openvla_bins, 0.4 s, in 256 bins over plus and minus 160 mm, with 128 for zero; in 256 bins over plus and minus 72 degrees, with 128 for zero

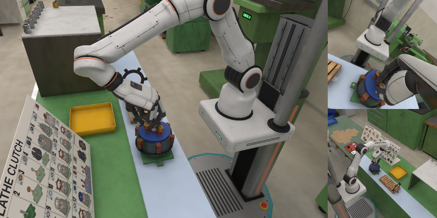R -66 46 825, 4 79 61, 100 -9 4, 14, tips 22 51 176, 33 81 177, 9 92 179, -14 59 83, -31 58 75. Base. Camera 1498, 4 -81 -59

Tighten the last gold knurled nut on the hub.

130 124 117 131 66 84 41 128 124 128 128 132 128 128 131 128 128 127 130 128 128 129 128 128 128
